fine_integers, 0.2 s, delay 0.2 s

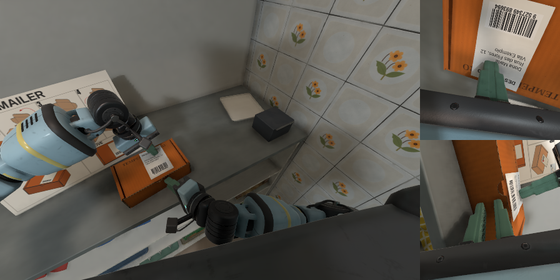R 412 59 44, 74 58 -33, 31 13 94, 14. L 524 104 79, 11 -24 -97, -37 89 -26, 0. Base. Head -12 48. Camera 163 -16 506, 65 -14 -75, -21 -98 0
41155,5889,4384,10678,19723,14639,1398,52360,10352,7943,-5930,29954,-3916,0,0,0,0,-2072,8430

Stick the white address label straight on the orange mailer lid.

41258,5912,4310,10683,19736,14615,1400,48298,8654,7383,-5962,30111,-3950,296,-19,-15,2,-2064,8429
